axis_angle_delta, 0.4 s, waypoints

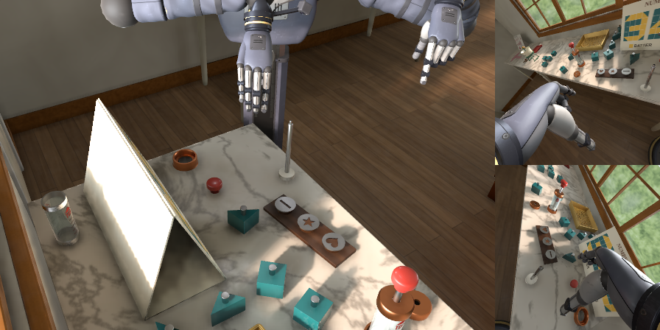R 477 4 244, 0 0 -100, 100 0 0, 96, tips 15 -12 123, 21 106 124, 4 106 125, -13 107 122, -28 104 102. L 426 361 299, -2 -17 -99, -100 8 1, 72, tips 15 12 123, 15 -105 124, 6 -44 74, -10 -40 66, -22 -39 60. Base. Camera 1362 24 787, -76 -5 -65, -6 100 0

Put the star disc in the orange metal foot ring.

right position: -0.4 0.2 -0.3; rotation: 0.65 0.74 -0.17 2.9
left position: 3.5 -8.1 1.8; rotation: 0.92 -0.06 0.39 10.6; gripper: 7.2; thumb: 0.0 0.0 0.0; index: 0.0 0.0 0.0; middle: 0.1 0.1 0.1; ring: 0.0 0.0 0.0; little: 0.0 0.0 0.0
base: 0.0 0.0 0.0
